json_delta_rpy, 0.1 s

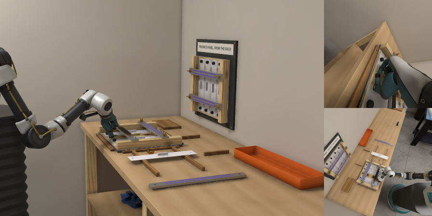R 523 -231 12, 34 -15 -93, 41 91 0, 3, tips 17 34 106, 18 59 108, 7 45 63, -10 42 56, -22 42 51. Base. Camera -554 -1847 509, 64 75 -18, 76 -65 1

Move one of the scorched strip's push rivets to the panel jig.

{"arm": {"position": {"x": 0.1, "y": -0.2, "z": 1.7}, "grip": 0.00}}
